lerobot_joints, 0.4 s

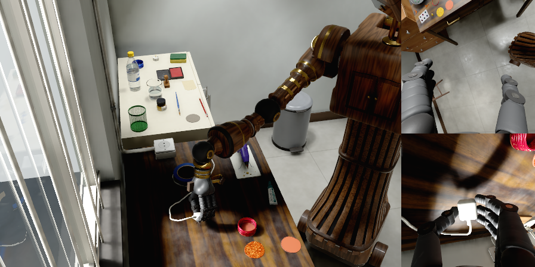R joints 60 13 34 -159 76 97, 805 -349 800, 35 17 -92, 28 92 28, 30, tips 0 -26 145, 23 22 147, 0 22 147, -23 22 146. L joints 34 92 126 -72 92 -122, 421 377 1141, 36 -18 -91, -89 -34 -28, 126, tips 0 76 145, 23 -74 147, 0 -74 147, -23 -74 147. Torso joints 653. Camera 1632 258 1953, -64 -46 -61, -57 82 -2
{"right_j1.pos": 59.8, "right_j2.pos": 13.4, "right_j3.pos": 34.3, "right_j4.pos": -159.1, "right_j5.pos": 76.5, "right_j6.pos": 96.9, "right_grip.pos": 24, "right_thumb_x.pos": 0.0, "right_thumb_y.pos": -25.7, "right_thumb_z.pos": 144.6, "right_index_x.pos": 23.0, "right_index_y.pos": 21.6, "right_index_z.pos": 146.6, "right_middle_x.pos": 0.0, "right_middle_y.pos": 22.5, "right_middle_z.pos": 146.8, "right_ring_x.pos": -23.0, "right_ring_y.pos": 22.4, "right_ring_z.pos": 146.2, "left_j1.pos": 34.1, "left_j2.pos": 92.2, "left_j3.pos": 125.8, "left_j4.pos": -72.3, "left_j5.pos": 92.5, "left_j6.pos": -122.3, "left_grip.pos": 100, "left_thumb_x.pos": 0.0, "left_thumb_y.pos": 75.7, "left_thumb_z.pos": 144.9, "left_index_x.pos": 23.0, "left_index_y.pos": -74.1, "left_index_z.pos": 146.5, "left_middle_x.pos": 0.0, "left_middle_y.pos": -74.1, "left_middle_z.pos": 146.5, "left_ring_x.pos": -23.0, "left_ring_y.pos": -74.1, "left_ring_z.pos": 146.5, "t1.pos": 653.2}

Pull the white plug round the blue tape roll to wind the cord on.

{"right_j1.pos": 59.8, "right_j2.pos": 18.8, "right_j3.pos": 33.2, "right_j4.pos": -160.0, "right_j5.pos": 76.0, "right_j6.pos": 101.8, "right_grip.pos": 12, "right_thumb_x.pos": 0.0, "right_thumb_y.pos": -6.7, "right_thumb_z.pos": 138.0, "right_index_x.pos": 23.0, "right_index_y.pos": 12.6, "right_index_z.pos": 144.2, "right_middle_x.pos": 0.0, "right_middle_y.pos": 10.0, "right_middle_z.pos": 143.2, "right_ring_x.pos": -23.0, "right_ring_y.pos": 13.5, "right_ring_z.pos": 143.5, "left_j1.pos": 34.0, "left_j2.pos": 92.4, "left_j3.pos": 125.8, "left_j4.pos": -72.2, "left_j5.pos": 92.3, "left_j6.pos": -122.4, "left_grip.pos": 100, "left_thumb_x.pos": 0.0, "left_thumb_y.pos": 75.8, "left_thumb_z.pos": 144.9, "left_index_x.pos": 23.0, "left_index_y.pos": -74.1, "left_index_z.pos": 146.5, "left_middle_x.pos": 0.0, "left_middle_y.pos": -74.1, "left_middle_z.pos": 146.5, "left_ring_x.pos": -23.0, "left_ring_y.pos": -74.1, "left_ring_z.pos": 146.5, "t1.pos": 653.3}
